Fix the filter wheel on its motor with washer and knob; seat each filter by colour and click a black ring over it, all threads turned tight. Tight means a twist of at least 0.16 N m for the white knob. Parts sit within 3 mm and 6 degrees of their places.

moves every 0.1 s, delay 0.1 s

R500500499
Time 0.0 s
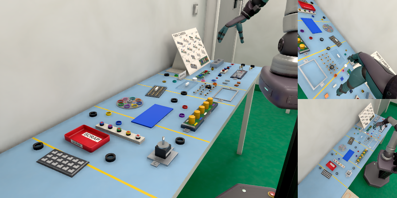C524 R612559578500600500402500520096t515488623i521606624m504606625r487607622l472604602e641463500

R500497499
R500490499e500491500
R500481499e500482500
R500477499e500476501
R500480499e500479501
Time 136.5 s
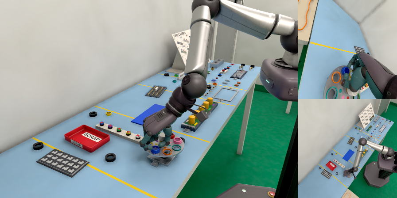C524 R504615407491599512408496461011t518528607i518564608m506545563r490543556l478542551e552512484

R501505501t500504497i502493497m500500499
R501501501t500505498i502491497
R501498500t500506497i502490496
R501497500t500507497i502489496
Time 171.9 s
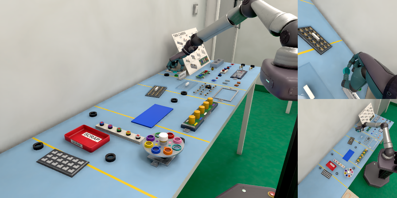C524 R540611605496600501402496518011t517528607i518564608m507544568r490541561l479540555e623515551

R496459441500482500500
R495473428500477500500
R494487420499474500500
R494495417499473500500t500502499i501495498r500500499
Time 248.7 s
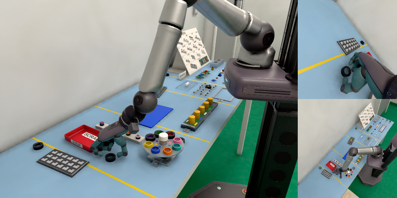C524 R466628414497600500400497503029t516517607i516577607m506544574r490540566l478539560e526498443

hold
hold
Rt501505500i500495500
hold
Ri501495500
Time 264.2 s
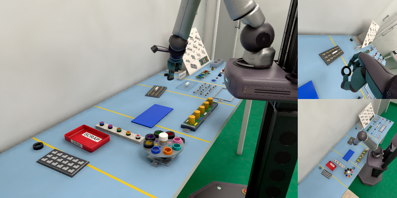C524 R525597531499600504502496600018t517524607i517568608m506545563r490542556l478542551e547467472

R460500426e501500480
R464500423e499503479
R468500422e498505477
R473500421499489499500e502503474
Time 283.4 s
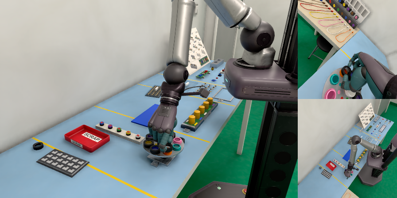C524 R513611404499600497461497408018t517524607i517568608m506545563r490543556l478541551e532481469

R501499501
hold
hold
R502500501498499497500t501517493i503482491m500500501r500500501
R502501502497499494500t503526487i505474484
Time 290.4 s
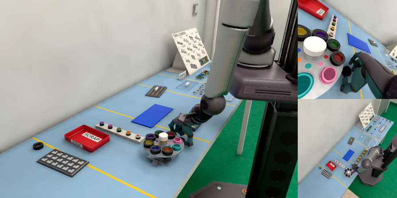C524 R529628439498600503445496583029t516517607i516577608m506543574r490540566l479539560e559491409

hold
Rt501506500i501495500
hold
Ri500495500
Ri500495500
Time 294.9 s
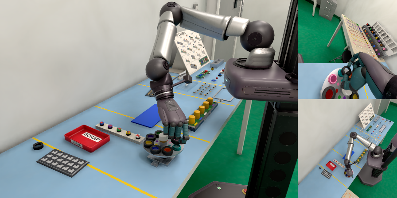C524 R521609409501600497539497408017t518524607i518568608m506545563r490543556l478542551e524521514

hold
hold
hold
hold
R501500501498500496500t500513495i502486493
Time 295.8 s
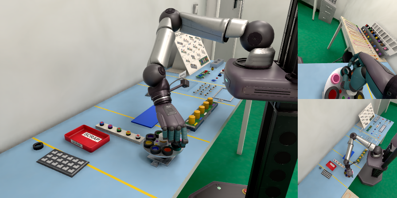C524 R522612410507600495539493408017t518524608i517568608m506545564r490543557l479541552e523527515

R502508500t502531483m500500499l500501499
R501511500
R501513500
R501515501
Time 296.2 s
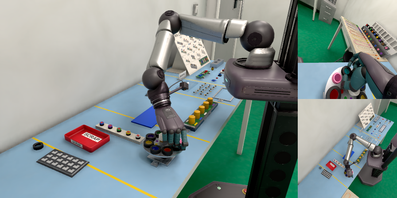C524 R522614410508600495539492408017t518524608i518568608m506545563r490543556l478542551e523529514

R501518501
hold
Rt503529487
R502507499
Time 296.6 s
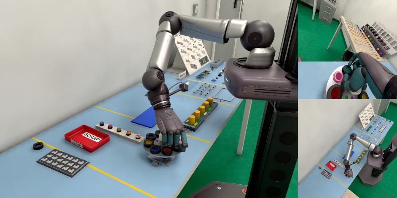C524 R521616410507600494539492408017t518526604i518571606m506545563r490543556l478542551e523530514

R502501499
R502496499e501501502
R503494499e501499502
R503494499
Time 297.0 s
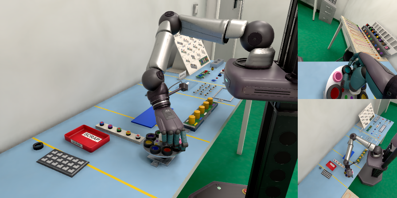C524 R521615410508600495539492408016t518526606i518571607m506545563r490543556l478542551e523530514

hold
Rt502529483
hold
hold
Rt501516493i503483492
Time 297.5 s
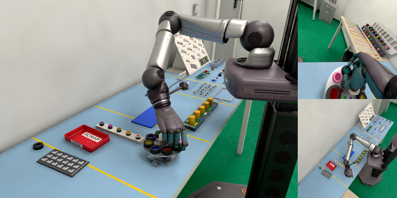C524 R522614410508600495539493408016t518525607i518569608m506545563r490543556l478542551e523529515

Rt500499500i500499500
R502498500t500498500i500502500
Rt499496500i499505500
Rt499492501i499509500m500499503r500499502l500499501
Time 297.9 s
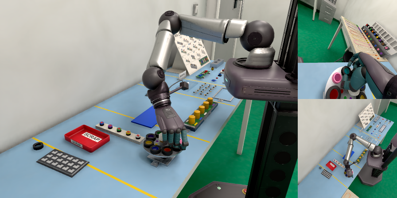C524 R522614410508600495539492408018t518524608i518569608m506545563r490543556l478542551e523529515

Rt498493499i499507499m500499506r500497503l501497503
Ri499504499m500500507r500498506l500499504
Ri499501499m500500506r500499504l500499503
R501496500m500500505r500500503l500501504
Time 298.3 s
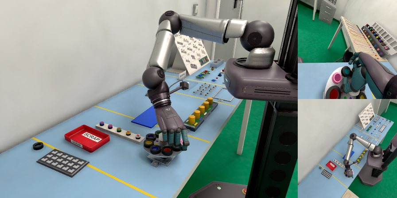C524 R522614410508600495539492408029t516517607i517577608m506544569r490540560l478540554e523529515

R501489500m500500504r500500502l501499504
R501479501r500500502l501499504
R501469501r500500502
R501459501r500500502
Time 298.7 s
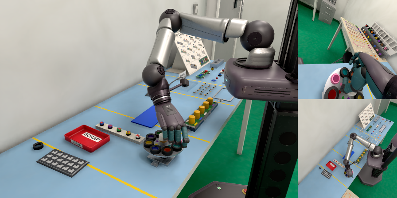C524 R522610410508600495539492408029t516516607i516577607m506544574r490540563l479539559e523528515

R501451501r500500502
R501455501
R502470501
hold
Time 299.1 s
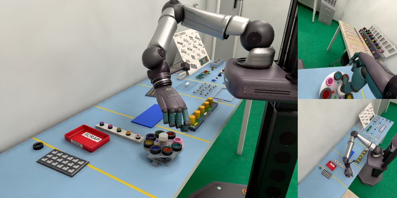C524 R522595410507600495539492408029t516516607i516577607m506544574r490540566l479539559e526519517

hold
hold
hold
B501504500
B505516500
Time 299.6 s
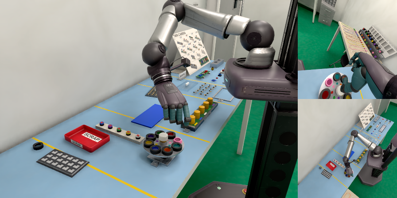C524 R522594410508600495539492408029t516516607i516577607m506544574r490540566l479539559e527517517

B510531500
B514539500
B513536500
R501499500 B508523500
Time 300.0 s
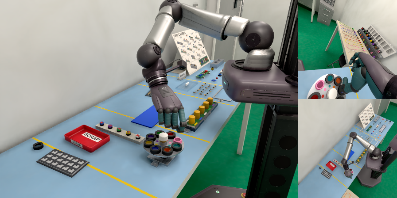C524 R517594400508600495539492408029t516516607i516577607m506544574r490540566l479539559e521517507

R503498503499500500500
hold
hold
hold
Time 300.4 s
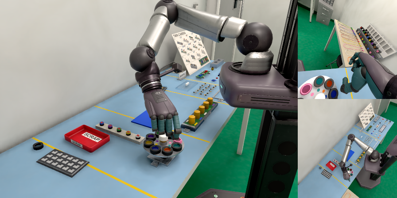C524 R514594395508600495539492408029t516516607i516577607m506544574r490540566l479539559e518517503

hold
hold
hold
R501499501
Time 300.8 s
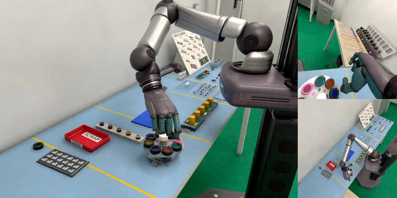C524 R513594395508600494539492408029t516516607i516577607m506544574r490540566l479539559e518518503

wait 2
R493499503500504500500
R483499506500509500500
R465500512500517501500
R449500517500525501500
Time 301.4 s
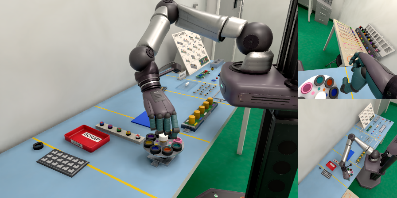C524 R511594396508600494535492407029t516516607i516577607m506544574r490540566l479539559e519517503

R435499521501531501500
R426499523501536501500e509485506
R422499524501538502500
R420499525501539502500
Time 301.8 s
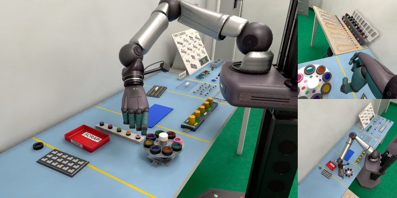C524 R492594402505600493505493400029t516516607i516577607m506544574r490540566l479539559e522513506

R420499525501539502500
R420499525501538501500
R420499524501538501500
R419499524502539501500
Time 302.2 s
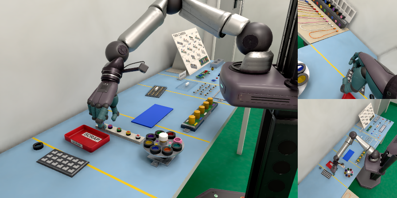C524 R465594410501600493461494408029t516516607i516577607m506544574r490540566l479539559e522506502

R419498524502539501500
R419498524502539501500
R419498524502539501500e483491440
R419499523502539502500e481501436
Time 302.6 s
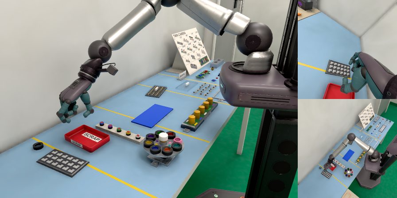C524 R438594419499600495426496433029t516516607i516577607m506544574r490540566l479539559e518499488

R420505523502538501500
R424514522502536501500
R436533518502531501500
R451550513502524501500
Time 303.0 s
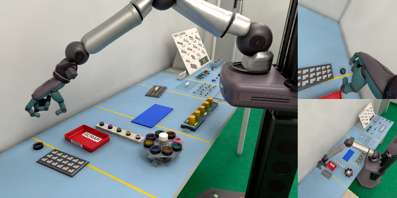C524 R412596427498600497405497470029t516516607i516577607m506544574r490540566l479539559e511503469

R470558507502516501500
R484557504
R495545502501504501500
R500532501
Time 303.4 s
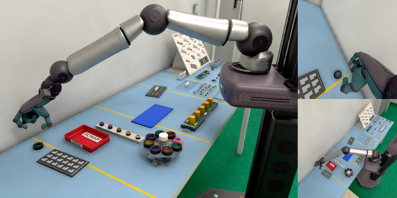C524 R398612431497600499400497492029t516516607i516577607m506544574r490540566l479539559e504522457

R502517500
R502508500
hold
hold
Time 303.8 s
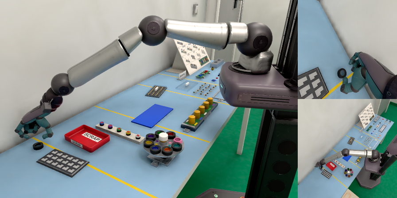C524 R398621431497600500400497494029t516516607i516577607m506544574r490540566l479539559e503529455

hold
R502508500
R502517500
R502521500
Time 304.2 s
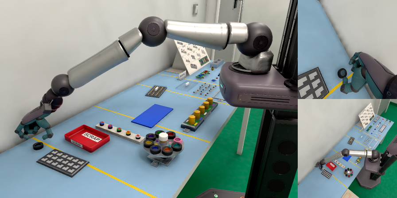C524 R398621431496600500400496494029t516516607i516577607m506544574r490540566l479539559e503529455

R502518501
R501511501
R502505501
hold
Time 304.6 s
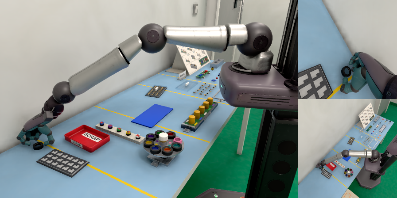C524 R398628431496600500400496494029t516516607i516577607m506544574r490540566l479539559e503535454

hold
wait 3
Rt501505499i501495500
hold
Ri500495500
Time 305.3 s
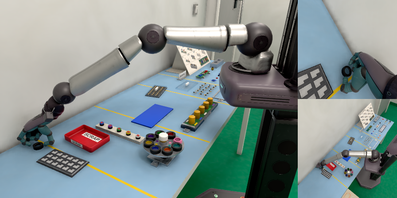C524 R398628431496600500400496494026t516519606i517575607m506544574r490540566l479539559e503535454

Rt500503500i500495500
Ri500495500
Ri501495500
Rt501503500i501495500
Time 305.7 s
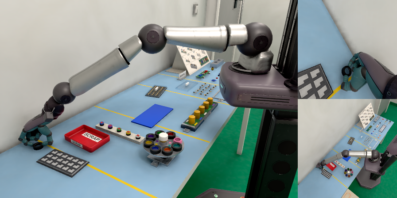C524 R398628431496600500400496494019t517523606i517569608m506544574r490540566l479539559e503535454

Rt500501500i500499500
Rt500504499i500497498m500500499r500500499l500500499
Ri501496498m500500497r500500497l500500497
R501496501t500506498i501493497
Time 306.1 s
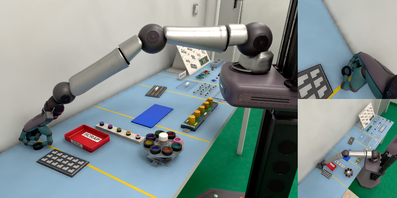C524 R398628431496600500400496494018t517523607i517568608m506544573r490540565l479539559e503535454

R501491501t500506498m500500497r500500497
R501483501i501492497m500500497r500500497l501500498
R501474501t500507497i501491497m500500497l501501498
R503464500500499500500t500508497m500500497r500500497l500501498
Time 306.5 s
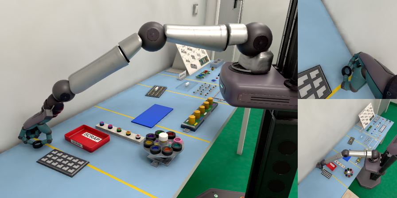C524 R398625431496600500400496494018t517523607i517568608m506544569r491540561l479539556e503533454

R505453500500498500500i502490497m500500497l500500498
R514444500500492500500t500509497i502489496m500500497r499501498l500500498
R529438499500483500500e514440539
R548445497500471499500m500501497r500501498l500501498e520443561
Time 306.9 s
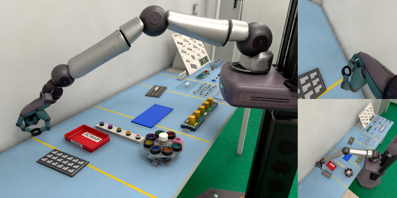C524 R399613431496600500400496491018t517523607i517568608m506544566r490540559l479540553e504521456

R566460496500460499500
R577477493499452499500
R583488492499448500500t501510496r499501499l500501499
R585493492499446500500
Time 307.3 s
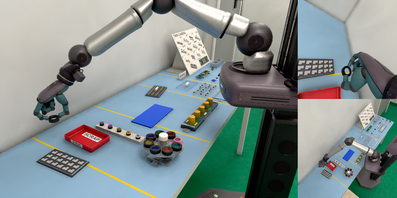C524 R421599429498600499414498448018t517523607i517568608m506545563r490541557l479541552e512505478

R585495492498446500500
R585496493498446500500r500502499
R585497493498446500500e518537547
R585498493499446500500
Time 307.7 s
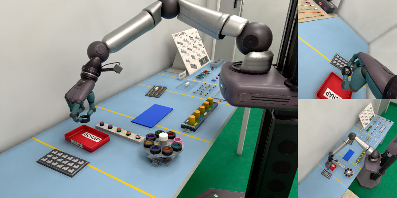C524 R448598426498600498459498409018t517523607i517568608m506545563r490543556l478542551e520511503

R586499493499446499500
R586499493499446499500
R586500493499446499500
R586500493499446499500e498512501
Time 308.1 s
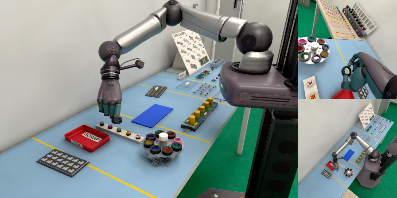C524 R476597423500600497519497402018t517523607i517568608m506545563r490543556l478542551e525519512

R586500493500446499500e493510494
R585502493500446499500e489508488
R584504493500447499500e486508484
R575511494500453499500
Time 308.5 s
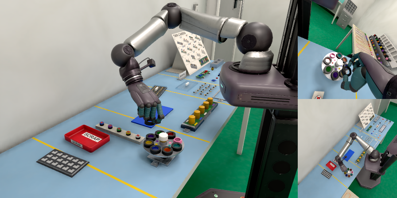C524 R504597420501600497571497430018t517523607i517568608m506545563r490543556l478542551e524522512

R561520496500462499500
R541527498501474499500
R523529499
R510526499500494499500
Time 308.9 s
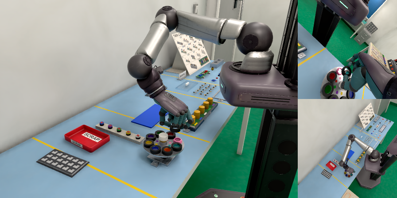C524 R522604419503600499593497465018t517523607i517568608m506545563r490543556l478542551e519524506

R504521500
R502514500
hold
hold
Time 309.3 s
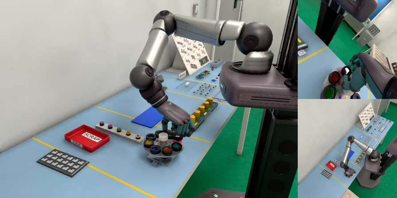C524 R524611418503600499594496467018t518523607i517568608m506545563r490543556l478542551e517528504

hold
hold
R501501500503500499500
R501502501506500498500
R501504501506500498500
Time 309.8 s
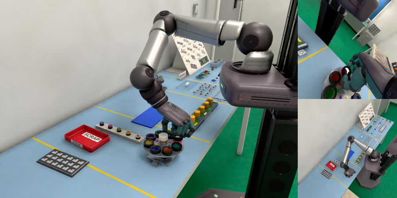C524 R524611419503600499594497467018t518523607i517568608m506545563r490543556l478542551e517529503

R501507500
R501508500e497507495
R501508500e498508497
R501507500e499507499
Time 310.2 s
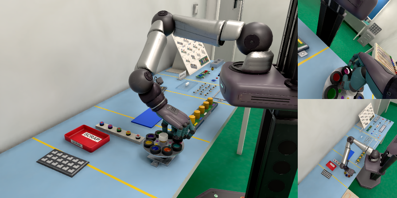C524 R524613419505600504594497467018t518523607i517568608m506545563r490543556l478542551e515529501

R501505500500499500500e499505499
R501504501500498500500t499510496
R501503501500496500500
hold
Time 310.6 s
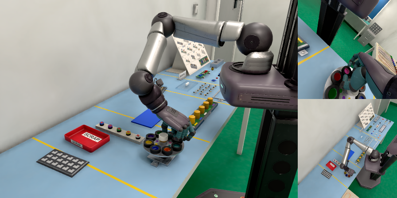C524 R524614419505600504594497467018t518524607i517568609m506545563r490543556l478542551e515530500

hold
hold
Rt498507498i501492497
Rt499502499i500497499
Rt500499500i500501500
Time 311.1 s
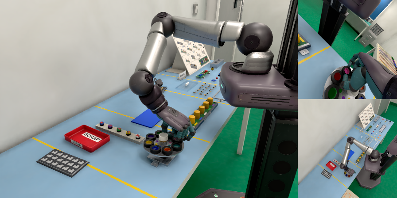C524 R524614419504600505595498469018t518524607i517568609m506545563r490543556l478542551e515530500

Rt500496500i500503500
hold
hold
Rt499498501
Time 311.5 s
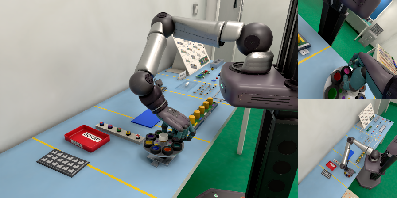C524 R524615419504600505595497470021t519522605i517571608m506545563r490543556l478542551e515530500

R500497500497500500500
R500493499494500501500t498498502
R500492499t498497502
hold
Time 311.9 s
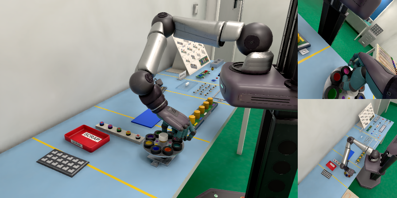C524 R524614419504600502595497470022t519521606i517571609m506545563r490543556l478542551e515530501

hold
hold
hold
Rt499512499i501494499m500499511r500497510l501498509
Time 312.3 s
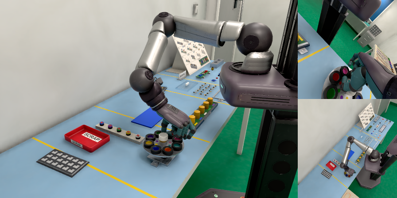C524 R524613419503600499595497469024t519519608i517571609m506545563r490543556l478542551e516530503

hold
Ri500494499
Rt498502499i500499499l500500502
Rt498502497i501493497m500500499r500500499l500500499
